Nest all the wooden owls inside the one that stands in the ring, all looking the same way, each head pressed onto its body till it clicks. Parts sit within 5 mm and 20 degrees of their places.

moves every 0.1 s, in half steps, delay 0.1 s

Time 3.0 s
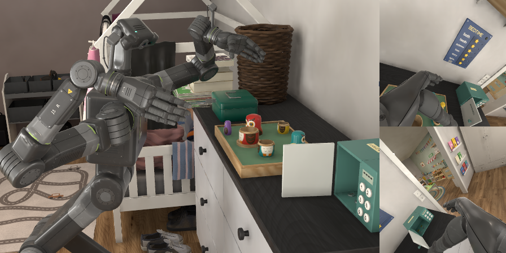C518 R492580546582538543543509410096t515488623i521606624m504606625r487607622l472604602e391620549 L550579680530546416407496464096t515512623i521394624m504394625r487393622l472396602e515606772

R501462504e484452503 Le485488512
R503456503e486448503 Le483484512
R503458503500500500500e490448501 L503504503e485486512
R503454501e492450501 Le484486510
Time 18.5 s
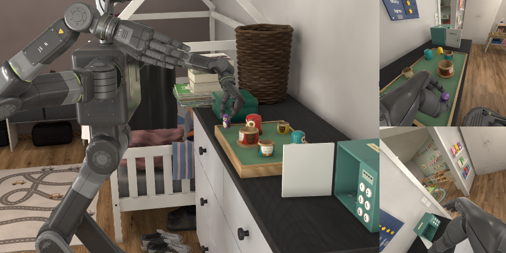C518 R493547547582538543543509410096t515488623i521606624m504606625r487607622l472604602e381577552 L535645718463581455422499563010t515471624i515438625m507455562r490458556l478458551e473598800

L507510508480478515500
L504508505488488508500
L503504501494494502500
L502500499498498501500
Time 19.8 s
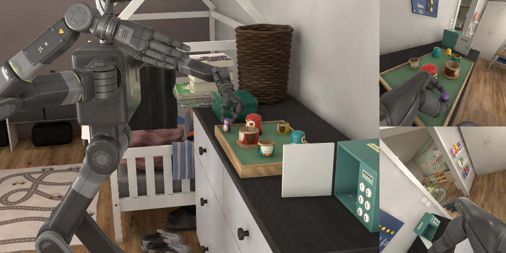C518 R493547547582538543543509410096t515488623i521606624m504606625r487607622l472604602e381577552 L536649719462569439414498551010t515471624i515438625m507455562r490458556l478458551e470600801

hold
L502504499
hold
hold
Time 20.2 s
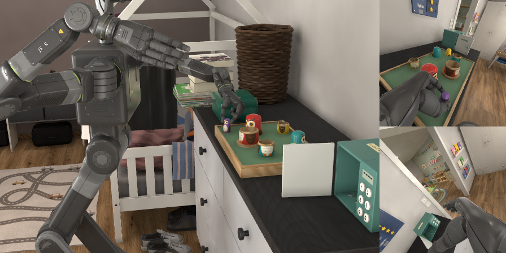C518 R493547547582537543543509410096t515488623i521606624m504606625r487607622l472604602e381577552 L536649719463570439414499551010t516472624i515438625m507455562r490458556l478458551e470599801

L501500502t499492498i501507498
L501498502t499500500i500500501
Lt500501500i500499500
Lt501502500i500499500
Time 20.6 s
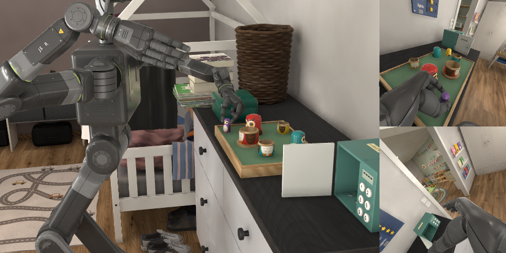C518 R493547547582538543543509410096t515488623i521606624m504606625r487607622l472604602e381577552 L536649719462570439414498551011t516472624i515437626m507455562r490458556l478458551e470599801

Lt501502500i500499499
L502498499t500502500i500498500
L501494502504490499500t500507500i500491500m500501504r500500503l501502502
L501490504507478495500t499512500i500485500r500501504l500501503
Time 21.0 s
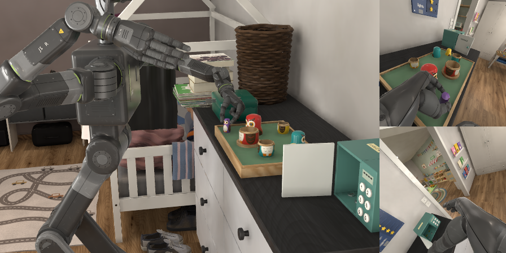C518 R493547547582538543543509410096t515488623i521606624m504606625r487607622l472604602e381577552 L536649719462570439414498551014t516475625i515435625m507455562r490458556l478458551e470599801

L498486505511468494500t499511500i500486500m500502508r501503504l501502506
L495484504511462496500m500501507r500501505l500501504
L495480504513458495500m500500506
L497480503512460498500m500500504r500500504l500500502
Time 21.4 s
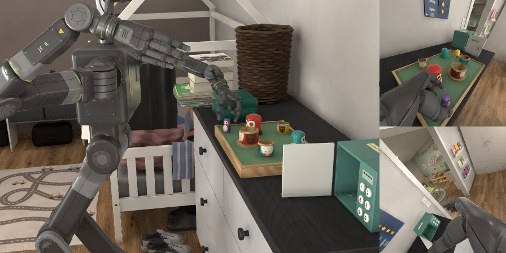C518 R493547547582537543543509410096t515488623i521606624m504606625r487607622l472604602e381577552 L536647720477575438405498532032t515486625i515420625m507457570r490460561l478460556e464594804

L497482503512460498500r500500502
L497484503512460498500r500500502
L495482504515456499500r500500502l501500501
L492478507520444502500
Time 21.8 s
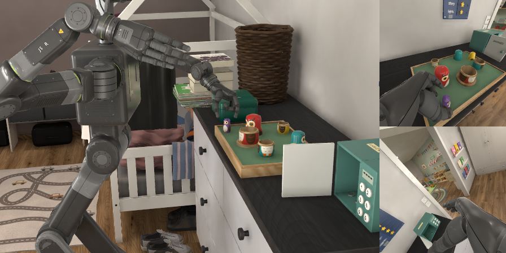C518 R493547547582538543543509410096t515488623i521606624m504606625r487607622l472604602e381577552 L535643720496581441400499504034t515487625i515420625m507457574r490460565l478460558e459590806

L492474507520438504500
L492476507518440504500l500501501
L493486505517448505500
L499498503512462504500e561522475
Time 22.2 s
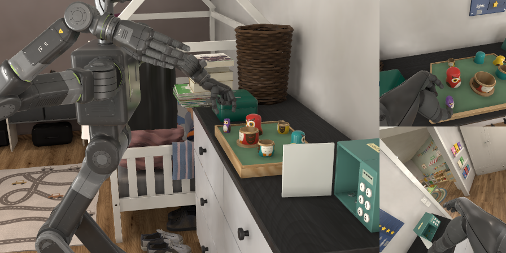C518 R493547547582537543543509410096t515488623i521606624m504606625r487607622l472604602e381577552 L533639722516588455407499464034t515487625i515420625m507457574r490460566l479461559e465592804

L502504499508476504500
L503504501
hold
hold
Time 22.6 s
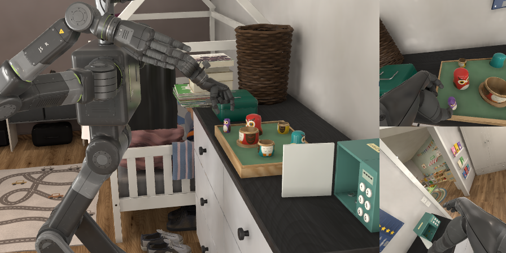C518 R493547546582538543543509410096t515488623i521606624m504606625r487607622l472604602e381577552 L533639722523590464415500447034t515487625i515420625m507457574r490460566l479461560e473596801

L503500501501500502500
hold
hold
hold
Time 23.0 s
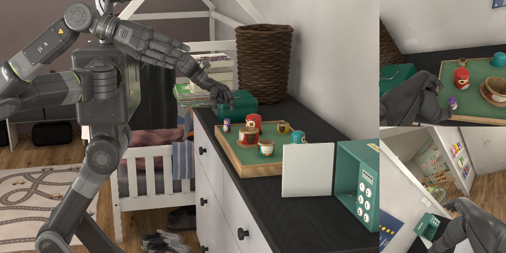C518 R493547547582537543543509410096t515488623i521606624m504606625r487607622l472604602e381577552 L533639723522591464415500447034t515487625i515420625m507457574r490460566l479461560e474596801

hold
L501510497t500495500i500505500
L502520493
L503528490t500495500i500505500
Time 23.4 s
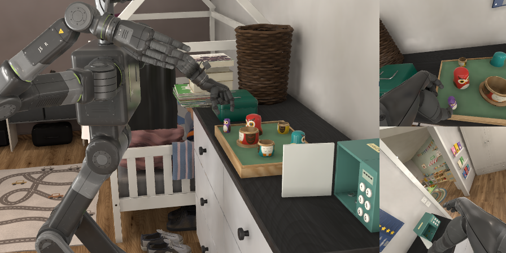C518 R493547547582538543543509410096t515488623i521606624m504606625r487607622l472604602e381577552 L533640722522591464415500447031t515485625i515422626m507457574r490460566l479461560e474596800

L507530489t500496500i500505500
L509530489t500496500i500505500
L507526491t500496500i500505500
L504520494t500496500i500505500
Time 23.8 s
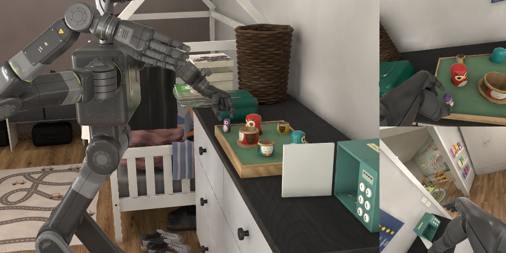C518 R493547547582538543543509410096t515488623i521606624m504606625r487607622l472604602e381577552 L534646720522591464415500447022t515480625i515428626m507457574r490460566l479461560e476600798

L505512496499500498500t500495500i500505500
L504506499t500495500i500505500
Lt500495500i500506500
Lt499495500i500506500
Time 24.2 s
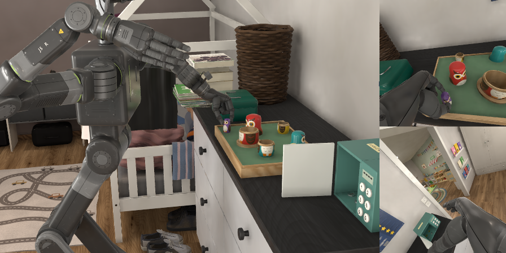C518 R493547547582538543543509410096t515488623i521606624m504606625r487607622l472604602e381577552 L535648719523590464415500447014t516475625i515434626m507457574r490460566l479461560e477602798

Lt499495500i500506500
Lt500498499i500503499
Lt501492498i501508497m500500499r500500498l500499499
Lt501487496i502513495m500500497r500500497l501500497
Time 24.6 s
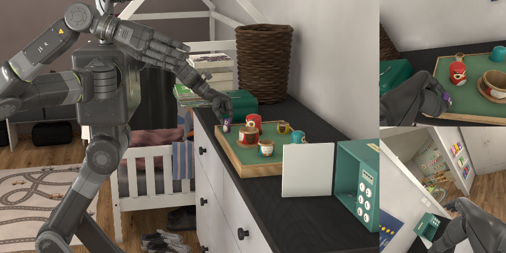C518 R493547547582538543543509410096t515488623i521606624m504606625r487607622l472604602e381577552 L535648719523590464415500447011t515473625i515437626m507457574r490460566l479461560e477602798

L503490501500504500500t502485496i503514496l501499497
L504470501500514500500t502485496i502514496m500500497r500500497
L517440500501528502500m500500497r500500497l501499497
L534414499501542502500m500500497
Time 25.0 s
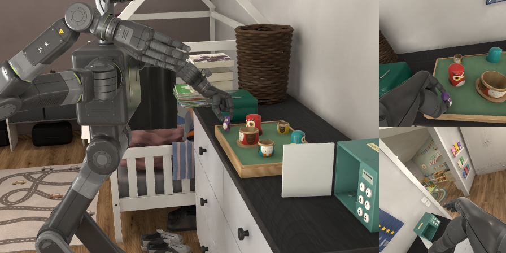C518 R493547547582538543543509410096t515488623i521606624m504606625r487607622l472604602e381577552 L535644719520591463412500452009t515472624i516438625m507457571r490460563l479460556e476600799

L560404496500552500500m500500497r500500497l500500498
L590414492500558500500m500500497r500500497l500500498
L614438488498560501500
L631466486497560499500m500500497r500499497l500499498
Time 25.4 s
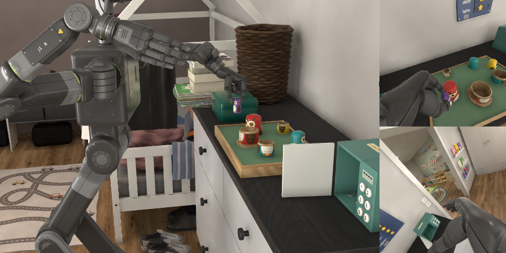C518 R492547547582537543543509410096t515488623i521606624m504606625r487607622l472604602e381577552 L548627717504591459401500488009t515472624i515438625m507457567r490460559l479460553e476592800

L631494486499556498500e578508452
L624514486499554498500
L614528488499552498500m500499498r500499499l500499499
L600542489500548500500
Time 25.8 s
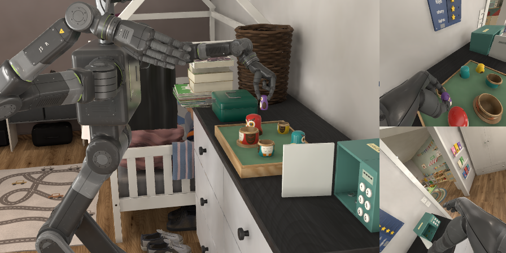C518 R493547547582538543543509410096t515488623i521606624m504606625r487607622l472604602e381577552 L574625714488590459404500528009t515472624i515438625m507457564r490459557l479459552e492594790

L587548489502542499500
L561548492502534499500r499499499
L532540495499522498500
L510526499499512498500
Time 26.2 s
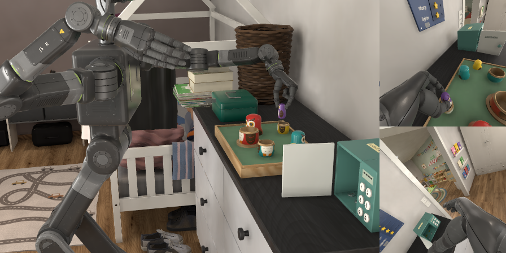C518 R493547546582538543543509410096t515488623i521606624m504606625r487607622l472604602e381577552 L589634712477590464416500554010t515472624i515438625m507456563r490458556l478458551e508599772

L501510502
hold
hold
hold
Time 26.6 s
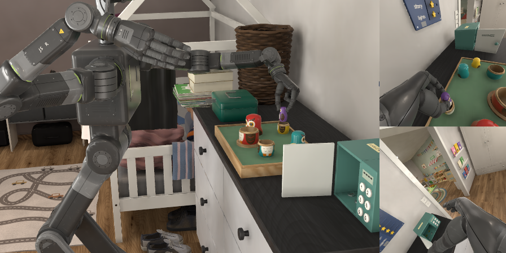C518 R493547547582538543543509410096t515488623i521606624m504606625r487607622l472604602e381577552 L589636712476591465418501557010t515472624i515438625m507456563r490458556l478458551e509600769

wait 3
L499500504
hold
L501500502
hold
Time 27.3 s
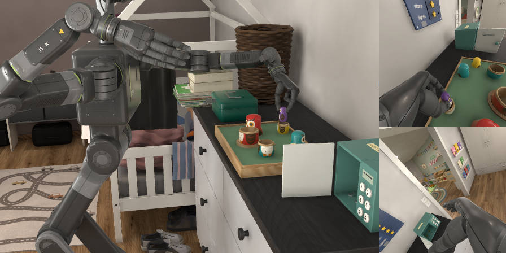C518 R493547546582538543543509410096t515488623i521606624m504606625r487607622l472604602e381577552 L589636712476591465418501557010t515472624i515438625m507456563r490458556l478458551e509600770

hold
L503504501500498500500
L504510501501494502500
L503516501
L501522502
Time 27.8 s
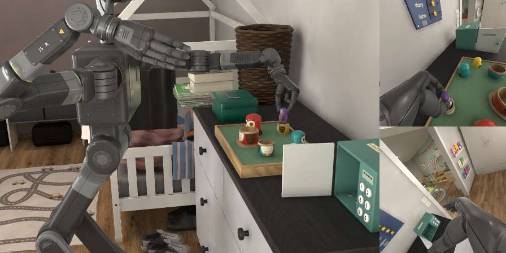C518 R493547546582538543543509410096t515488623i521606624m504606625r487607622l472604602e381577552 L590637712477591465416500555010t515472624i515438625m507456563r490458556l478458551e509601769

L501528502
L501530502
L501528502
L501524502
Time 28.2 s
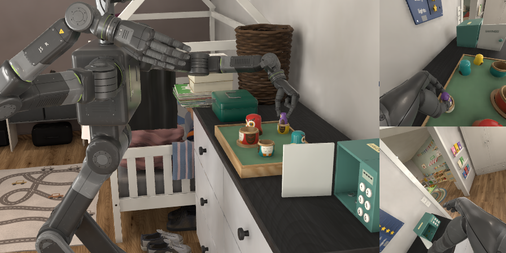C518 R493547546582538543543509410096t515488623i521606624m504606625r487607622l472604602e381577552 L590643712477591465416500554010t515472624i515438625m507456563r490458556l478458551e509603769

L501518502
L501514502
L502510499
L502510499
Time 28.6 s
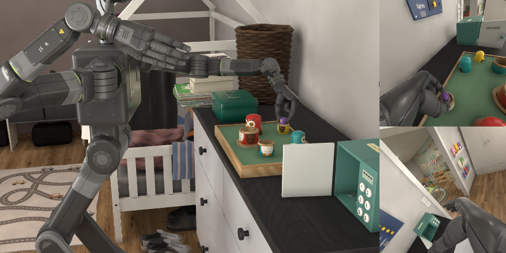C518 R493547546582538543543509410096t515488623i521606624m504606625r487607622l472604602e381577552 L590647712477591465416500554010t515472624i515438625m507456563r490458556l478458551e508605768

L501506502
hold
L501506502500500500500
hold
hold
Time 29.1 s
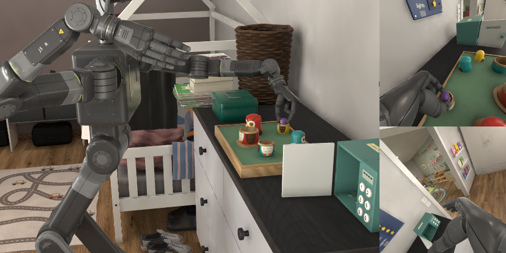C518 R493547546582538543543509410096t515488623i521606624m504606625r487607622l472604602e381577552 L590648712477591464416500554010t516472624i515438625m507456563r490458556l478458551e509606768

L501502502t501493498i501507498
L501500502t499500500i500501500
Lt500501500i500499500
L501500502t500501500i500498500
Lt500502500i500497500
L500498500500498500500t500502500i500497500
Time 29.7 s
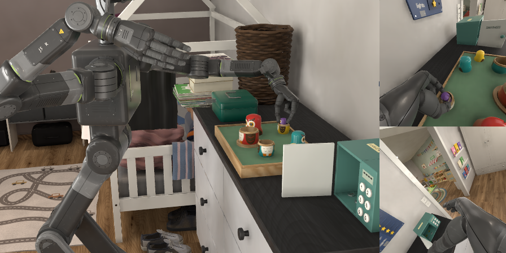C518 R493547546582538543543509410096t515488623i521606624m504606625r487607622l472604602e381577552 L590648712477591465416500554013t516474625i515437625m507456563r490458556l478458551e508606768

L498488488498490501500t500508500i500489500m500500503r500500503l501502502e496490512
L497478473498480501500t500512500i500484500m499501506r500501504l501503503
L492472448498464501500t500516500i500482500m499500507r500502508l501502506
L486474424497452503500i500487500m499500506l500500504
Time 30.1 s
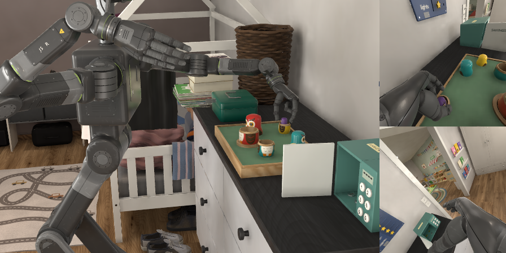C518 R493547547582538543543509410096t515488623i521606624m504606625r487607622l472604602e381577552 L590645708480590462411500546028t515483625i515424626m506456567r490459559l479461553e508604770

L483476408494446502500m500500505l500500503
L485478408494446500500i500498500m500500504r500500502l500500502e512496485
L486484403494444500500r500500502
L486488399494442500500l500500502
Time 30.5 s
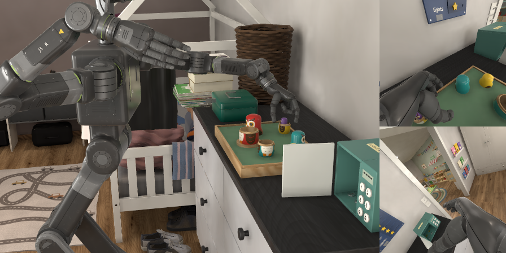C518 R493547546582538543543509410096t515488623i521606624m504606625r487607622l472604602e381577552 L586640689495589454400500510042t515492625i515414626m506456573r490460565l478461558e508601771

L486490393494438500500
L485494391493436498500
L487498395493438498500e539518381
L489508400493442498500e531516371
